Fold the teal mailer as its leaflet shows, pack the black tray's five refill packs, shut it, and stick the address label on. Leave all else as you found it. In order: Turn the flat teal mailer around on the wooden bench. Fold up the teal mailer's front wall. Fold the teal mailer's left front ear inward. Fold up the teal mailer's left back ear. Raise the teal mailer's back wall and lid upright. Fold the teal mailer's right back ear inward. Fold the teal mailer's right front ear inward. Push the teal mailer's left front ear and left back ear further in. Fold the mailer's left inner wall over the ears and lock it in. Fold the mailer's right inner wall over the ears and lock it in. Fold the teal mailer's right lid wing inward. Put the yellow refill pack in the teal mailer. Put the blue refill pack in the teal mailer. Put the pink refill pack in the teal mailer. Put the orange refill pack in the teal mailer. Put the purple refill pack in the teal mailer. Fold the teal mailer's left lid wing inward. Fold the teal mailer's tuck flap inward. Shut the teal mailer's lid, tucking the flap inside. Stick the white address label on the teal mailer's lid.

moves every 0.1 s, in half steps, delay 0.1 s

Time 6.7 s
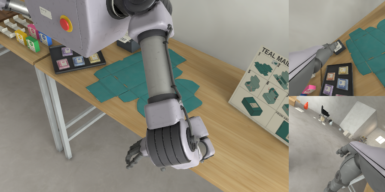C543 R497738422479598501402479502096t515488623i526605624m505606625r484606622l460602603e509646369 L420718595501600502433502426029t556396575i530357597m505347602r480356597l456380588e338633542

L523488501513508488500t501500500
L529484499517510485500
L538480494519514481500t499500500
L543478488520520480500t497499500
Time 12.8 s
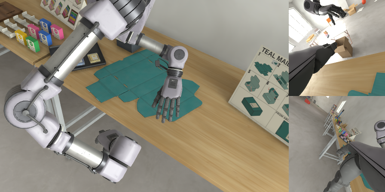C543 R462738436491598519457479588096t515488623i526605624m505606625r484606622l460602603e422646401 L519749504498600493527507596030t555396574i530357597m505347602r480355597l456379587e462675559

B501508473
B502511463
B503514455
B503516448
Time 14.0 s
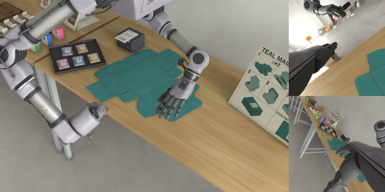C543 R445738476502598521508479597096t515488623i526605624m505606625r484606622l460602603e393646467 L529749505495600495573507568030t555396574i530357597m505347602r480355597l456379587e509675581

B505523423
B505523422
B504522427
B504521433
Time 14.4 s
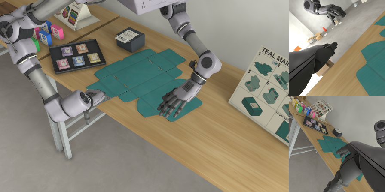C543 R446738497507598520533479592096t515488623i526605624m505606625r484606622l460602603e392646498 L534749503494600497588507548030t555396574i530357597m505347602r480355597l456379587e532675582

B504520437
B503518443
B502515450
B502512459
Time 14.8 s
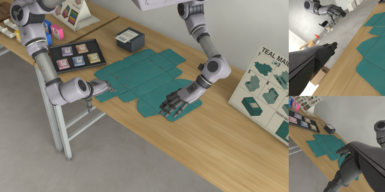C543 R449738509510598518546479586096t515488623i526605624m505606625r484606622l460602603e396646521 L537749502494600498594507534030t555396574i530357597m505347602r480355597l456379586e549675580

B502510468
B501507477
B500504485
hold
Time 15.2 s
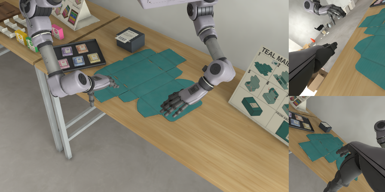C543 R450738515512598517553479582096t515488623i526605624m505606625r484606622l460602603e399646531 L538749501493600498596507526030t555396574i530357597m505347602r480355597l456378586e556675577

B499501494
B497503487
B494505477
B492507468
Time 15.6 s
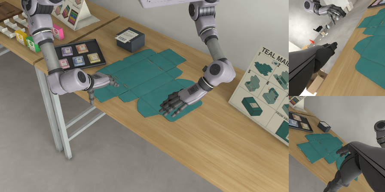C543 R451738518512598517556479580096t515488623i526605624m505606625r484606622l460602603e400646537 L537749501493600498597507523030t555396574i530357597m505347602r480355597l456378586e558675578

B490508459
Ll500499498 B488510451
B486511444
B484513437
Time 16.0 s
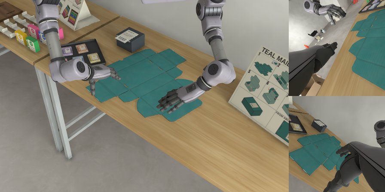C543 R452738534515598515567479572096t515488623i526605624m505606625r484606622l460602603e405646560 L536749505493600499599507509030t555396574i530357597m505347602r480355597l456379587e567675577

B483514431
Ll500498498 B483515428
B482516424
Ll500498497 B481516421
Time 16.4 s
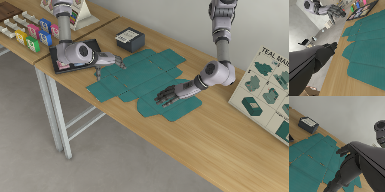C543 R460738560518598511582479553096t515488623i526605624m505606625r484606622l460602603e419646593 L534749511493600501598507484030t555396574i530357597m505347602r480355597l456378586e581675574

Ll500498498 B480516419
B481517420
Ll500499499 B481517421
Ll500499498 B481516421
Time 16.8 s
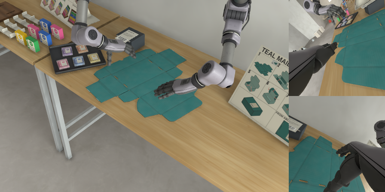C543 R475738584520598506593479531096t515488623i526605624m505606625r484606622l460602603e442646625 L535749518494600503591507460030t555396574i530357597m505347602r480355597l456377585e595675568

B482515424
B483515429
Ll500499499 B484514433
B485512441
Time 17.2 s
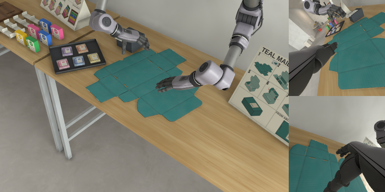C543 R490738599521598502597479513096t515488623i526605624m505606625r484606622l460602603e469646648 L536749523494600504582507444030t555396574i530357597m505347602r480355597l456379587e606675559

B486511446
Ll500498498 B488509453
B491507462
B493506471
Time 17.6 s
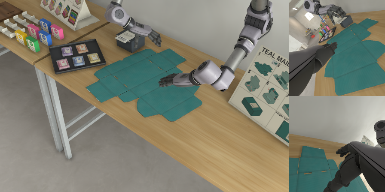C543 R504738609521598499598479498096t515488623i526605624m505606625r484606622l460602603e490646660 L537749527495600505572507431030t555396574i530357597m505347602r480355597l456377585e612675552

B495504480
B497502489
hold
hold
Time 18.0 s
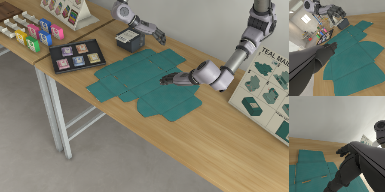C543 R506738610521598499598479495096t515488623i526605624m505606625r484606622l460602603e496646663 L538749528495600505570507429030t555396574i530357597m505347602r480355597l456377585e613675550

hold
hold
R500526503 L500528503
R498552504 L500556507
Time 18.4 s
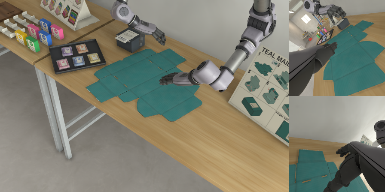C543 R506740611521598499598479495096t515488623i526605624m505606625r484606622l460602603e497648662 L537751528495600505571507429030t555396574i530357597m505347602r480355597l456377585e613675549

R499566506500498500500 L503568508500498500500
R498570507 L502574509
R498568507 L500572507500498500500
R498564507501498502500 L500568507
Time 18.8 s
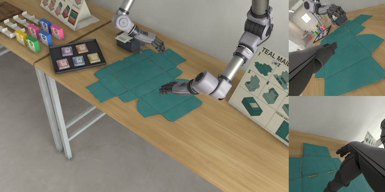C543 R506755612521598498598479496096t515488623i526605624m505606625r484606622l460602603e503659655 L538767530495600505571507430030t555396574i530357597m505347602r480355597l456377585e609678546

R498550504 L502554506
R498536501 L501538502
R498528501 L500528500
R500522500 L500524500
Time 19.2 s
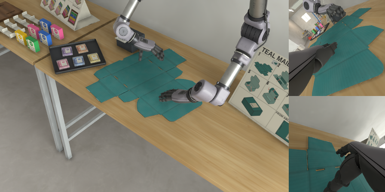C543 R505765613521598499598479497096t515488623i526605624m505606625r484606622l460602603e504664649 L538777530495600505572507431030t555396574i530357597m505347602r480355597l456377585e606681542

L501522502
R501504502 L500522500
hold
R500500500 L500506500m500502502
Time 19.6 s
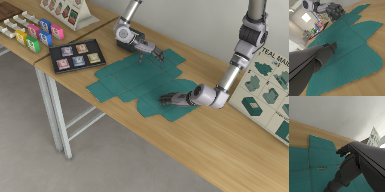C543 R506766613521598499598479496096t515488623i526605624m505606625r484606622l460602603e504665648 L538780530494600505571508430031t555396574i530357597m505345599r480355597l456377585e604682540

Lm500503503
Lr500501501
Li500500501m500502503
hold
R500504500 L500504500m500503504r500501502
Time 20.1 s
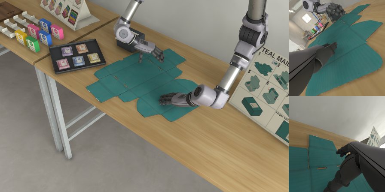C543 R506766613521598499598479496096t515488623i526605624m505606625r484606622l460602603e504665648 L538781530494600506571508430031t555396574i530356597m505344599r480356597l456377585e604682540

R498510501 L500508500i500500499m500504506
R497516500 L500510500i500499499m500505506r500500501
R497518500 L498512501i500499499m500505506r500501501
R498514501502500499500 L498514501i500502501m500507507
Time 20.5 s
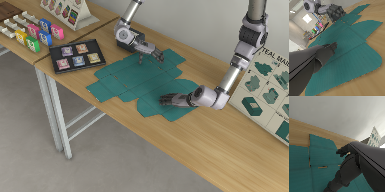C543 R505769613521598499598479496096t515488623i526605624m505606625r484606622l460602603e504667646 L538781530493600507571510431032t555396574i531355595m505343598r480354597l456377585e604682539

Li500500499m500507508r500502502
Li500501500m500508509r500502502
L501508502i500501502m500507508
Rt501500500 Lm500508509r500502503
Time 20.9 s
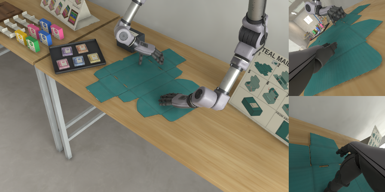C543 R505769613520598500598480496096t514488623i526605624m505606625r484606622l460602603e504667646 L538782530492599507571511431032t555396574i531355595m505344598r480354596l456377585e603682539

R498506497 L502508499i500502502m500508510
R497506492 L506508495i500502502
R494506482 L515508489494502492500i500503503m500510511
R492506469 L523508481m500511512
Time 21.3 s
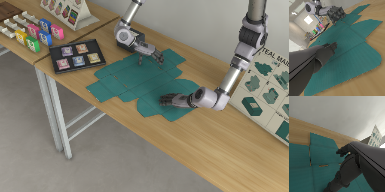C543 R505769612519598500598481496096t516489623i526605624m505606625r484606622l460602603e505667645 L538782530492599507571511431032t555396574i530356595m505343598r480354596l456377585e604682538

R490508453t498498499 L536508471494504492500i500503504m500512513
R492506442t497498499 L546508464494506492500m500511513
R489506434498500497500t496498499 L550508463495506494500m500512513
R488506429t495499500 L550508463495508494500i499504504m500514514
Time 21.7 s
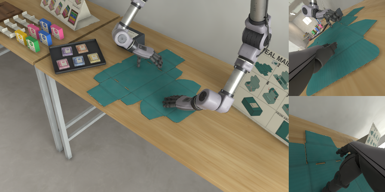C543 R502769601519598500598481495096t518487623i526605624m505606625r484606622l460602603e504672640 L545782524492599508569511428032t555396574i530356596m505343598r480354596l456377585e609682534

R486506426499502496500 L551510468495508494500m500514514r500503502
R483506426t495501500 L547510473492508493500m500514514
R478504429 L544510482492508493500m500514514r500502501
R477504435498500497500t496501500 L539510489494510492500i500504504m500515515r500504502
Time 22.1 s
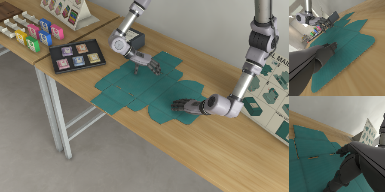C543 R499769588519598500598481494096t516487623i526605624m505606625r484606622l460602603e503678630 L553782519492599508566511425031t555396574i530357596m505344599r480355597l456377585e614682530

R479506441 L534510495494510492500m500515515r500502501
R481506450 L527510500492508493500i499504505m500516515r500501500
R482506456 L524510505492508493500m500516516r500498498
R486506463t495499499 L519510509494508492500m500516516r500501503
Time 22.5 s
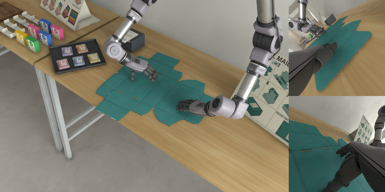C543 R494769575519598499598481493096t516488623i526605624m505606625r484606622l460602603e500681622 L557781519492599508562511423030t555396574i530357598m505345600r480356596l456377585e616681529

R491506474499500496500 L517512510494508492500i500503503m500516516r500500502
R495506484 L517512510r500500501
R498506491 Li500502502m500516515r500500501
Rt495499499 Li500501502r500499500
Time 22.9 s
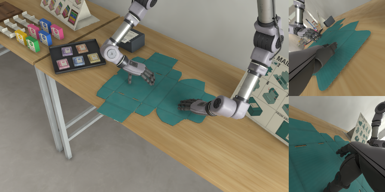C543 R493769572519598500598481493096t516488623i526605624m505606625r484606622l460602603e499682619 L558781520492599509561512422030t555396574i530358598m505346601r480356598l456377585e616681529

hold
Rt495499499 Li500501501m500517515
Rt495500499 Lr500499498
Rt495501500
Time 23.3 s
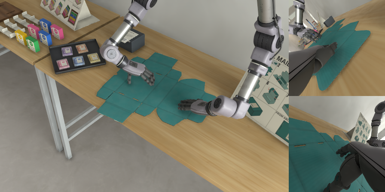C543 R492769572519598500598481493096t515488622i526605624m505606625r484606622l460602603e499682619 L558781520492599510561512422030t555396574i530358598m505346601r480355598l456377585e616681529

Rt496502500 L511512505
Rt496503500 Li500501500r500499499
Rt496504500
Li500500499r500499498
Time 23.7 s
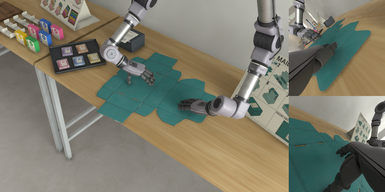C543 R492769572519598500598481493096t515489622i526605624m505606625r484606622l460602603e499682619 L558781520492599510561512422029t555396574i530358598m505347601r480355598l456377585e616681529

Rt497504501 Lm500517515r500497496
Lr500498497
Lm500517516
Lr500498497
Lr500501500
Lr500500499
hold
Rt498503501
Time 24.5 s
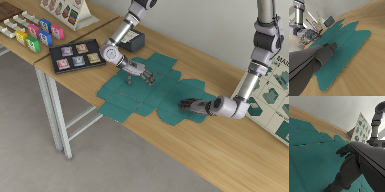C543 R492769572519598500598481493096t515489623i526605624m505606625r484606622l460602603e499682619 L558781520492599509561512422029t555396574i530358597m505346602r480356599l456377585e616681529

Lr500499497
Rt498504501 Lr500499497
Rt498503500 Lr500499496
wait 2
Lr500500501
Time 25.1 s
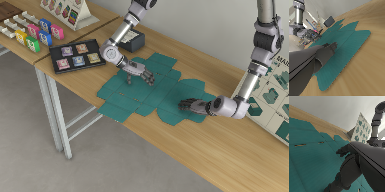C543 R492769572519598500598481493096t515490623i526605624m505606625r484606622l460602603e499682619 L558781520492599509561512422030t555396574i530358597m505346602r480356596l456377585e616681529

Lm500518516r500499501
Rt498503501
Lr500500501
Rt499503501
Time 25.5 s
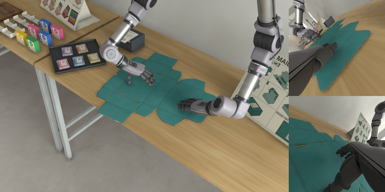C543 R492769572519598500598481493096t515489623i526605624m505606625r484606622l460602603e499682619 L558781520492599509561512422029t555396574i530358597m505346602r480354597l456377585e616681529

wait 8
Lm500518517
hold
hold
Lm500517516
hold
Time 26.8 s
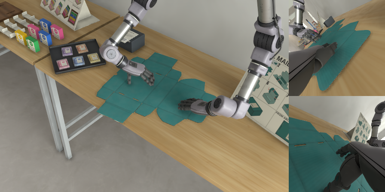C543 R492769572519598499598481493096t515490623i526605624m505606625r484606622l460602603e499682619 L558781520492599509561512422030t555396574i530358597m505346601r480355598l456377585e616681529

Lm500517515
hold
hold
Lm500519516
hold
hold
Lm500519517
Lm500520517
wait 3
Lm500520518
hold
hold
R494484509498504497500 Lm500520517
R480464520500512500500
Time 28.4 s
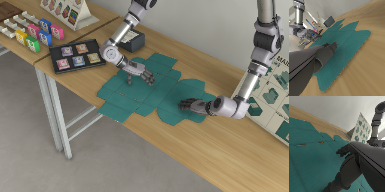C543 R492768572519598498598481492096t514491623i526605624m505606625r484606622l460602603e498682621 L558781520492599510561512422029t555396574i530358597m505346602r480355598l456377585e616681529

R457468539502520503500t500498500
R444482549503528508500t501496500
R447492549503528508500 Lm500519517
R458494538502520506500
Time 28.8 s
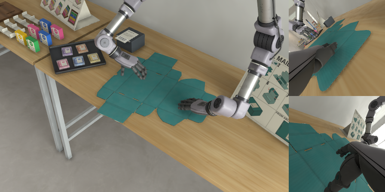C543 R479763582514599498595486472096t515488623i526605624m505606625r484606622l460602603e492675632 L558781520492599510561512422029t555396574i530358597m505347602r480355598l456377585e616681529

R477498519501510504500
hold
hold
hold
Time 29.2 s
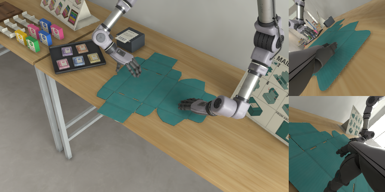C543 R477762583512599497594488469096t515488623i526605624m505606625r484606622l460602603e490674635 L558781520492599509561512422029t555396574i530358597m505346602r480355598l456377585e616681529

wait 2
R504500502
R505502504
R504502502
hold
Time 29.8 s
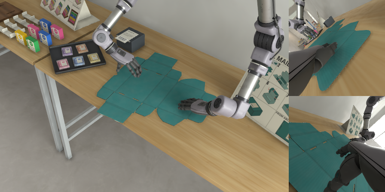C543 R478763583512599497594488470096t515488623i526605624m505606625r484606622l460602603e491674635 L558781520492599509561512422029t555396574i530358597m505346602r480355598l456377585e616681529

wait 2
Rt505503501i500502499
Rt534524502i501513494m500508499r500503499
Rt557554489i503523487m500520496r499512496l499504497
Rt552579468i504533476m500538484r498525488l498508495 Lm500520518
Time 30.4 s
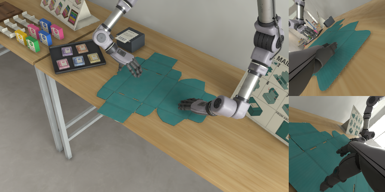C543 R477763583512599497594488470090t551512624i527616620m505616624r483611620l460603603e491674635 L558781520492599509561512422029t555396574i530358597m505346602r480355598l456377585e616681529

Rt514586454m500535480r497527484l497514488
Rt486562464i502514487m500518487r498519487l496516485
Rt479532482i501506493m500509491r499510491l498511490 Lm500520517
Rt486511495i501505495m500505495r499508492l499506493
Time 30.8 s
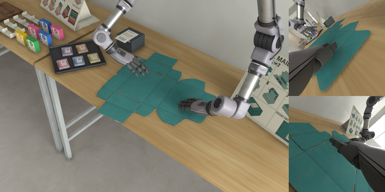C543 R477763583512599497594488470029t562600576i530638604m505651604r480640603l457618590e491674635 L558781520492599510561512422029t555396574i530358597m505347602r480355598l456377585e616681529

Rt491505498l499503496
R491508512501506502500i500501498l500501499
R468524528501516504500i500501499l499503497
R452534543503524508500i500500499
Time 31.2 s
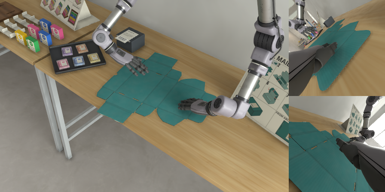C543 R474765586511599497593489464028t555603575i530639602m505654602r480644598l456619589e489673636 L558781520492599510561512422029t555396574i530358597m505347602r480355598l456377585e616681529

R444540549503528510500i501504495l500500499
R452542543502524509500i500502497l500500499
R465540530502518506500i500502497l500499500
R480536517502510506500l499504495
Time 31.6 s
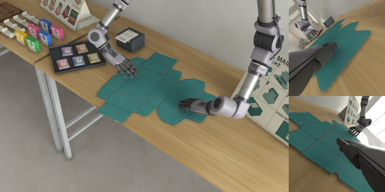C543 R463775595504600498585495447029t555604575i530642598m505654602r480645598l457618591e485673634 L558781520492599510561512422029t555396574i530358597m505347602r480355598l456377585e616681529

R493532508i500501499
R500530503l499504495
R503528500500500500500
R503520500
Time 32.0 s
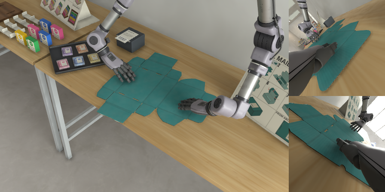C543 R462780595504600497585495447031t555604575i530643597m505656599r480645597l456620588e484675629 L558781520492599510561512422029t555396574i530358597m505347602r480355598l456377585e616681529

Rr500501499
hold
Rm500496505r500500499
Rm500495506
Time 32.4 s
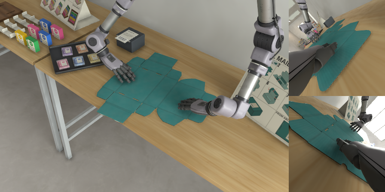C543 R462780595505600496585494447032t555604575i530644596m505657598r480646596l456620589e483676628 L558781520492599510561513422029t555396574i530358597m505347602r480355598l456377585e616681529

R505508496i500498502m500494507 L512512503m500519516
R503508490m500494507r500498502 L514512502
R502506479504498505500m500493508 L518512501491506492500m500518516
R498506464504498505500m500493508r500499502 L523512501491510492500
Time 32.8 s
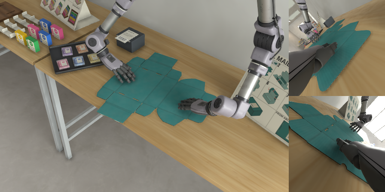C543 R462780593506600496585493449031t555604575i530643596m505656599r480645597l456620589e483676627 L559781520492599510560513421029t555396574i530358597m505347602r480355598l456377585e616681529

R493508453505496506500i500498502m500492509 L524510499491510492500
R488508447506496505500m500492509 L523510501491510492500
R485506439504496505500i500498503m500491510 L522510503491512492500
R483508436505496506500i500498503 L519512506490512493500
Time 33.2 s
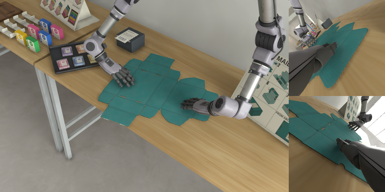C543 R459781582506600496588493453031t555604575i530643597m505656599r480645597l456620588e480678620 L562781520493599509556512418029t555396574i530358597m505347602r480355598l456377585e618680528

R484506437505494506500m500490511 L517512513490512493500
R483506440505494506500 L514512519491512492500
R487508445505496506500m500489511r500499501 L512512523492514493500
R489508451505496506500m500489512 L510512527492514493500
